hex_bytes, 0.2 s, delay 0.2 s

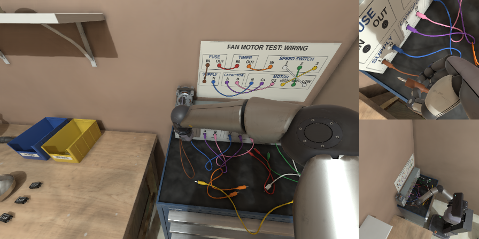R -4 417 436, -52 66 54, 78 62 -1, 1, tips 13 29 90, 15 47 91, 5 38 52, -8 36 47. Base. Head 6 38. Camera 1530, 0 61 79, 100 0 0

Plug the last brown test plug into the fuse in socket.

81880E813800800800FFF800800800800800800800800800800800800800800800800800
